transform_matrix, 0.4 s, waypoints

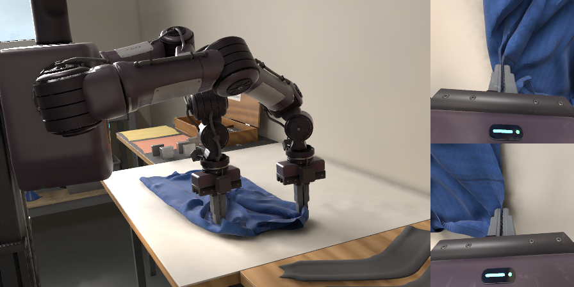R 588 2 857, 0 0 -100, 100 2 0, 2. L 378 24 858, 0 0 -100, 98 20 0, 4. Base. Camera 93 -1078 1307, 25 94 -22, 96 -27 -8
right matrix: -0.022 1.000 -0.001 0.588 1.000 0.022 0.000 0.002 0.000 -0.001 -1.000 0.857; gripper: 0.002
left matrix: -0.196 0.981 -0.003 0.378 0.981 0.196 -0.003 0.024 -0.002 -0.004 -1.000 0.858; gripper: 0.004
base: 0.000 0.000 0.000

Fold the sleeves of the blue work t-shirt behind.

right matrix: 0.139 0.990 -0.002 0.593 0.990 -0.139 0.000 -0.005 0.000 -0.002 -1.000 0.875; gripper: 0.000
left matrix: -0.341 0.940 0.000 0.372 0.940 0.341 -0.001 0.012 -0.001 0.000 -1.000 0.877; gripper: 0.000
base: 0.000 0.000 0.001
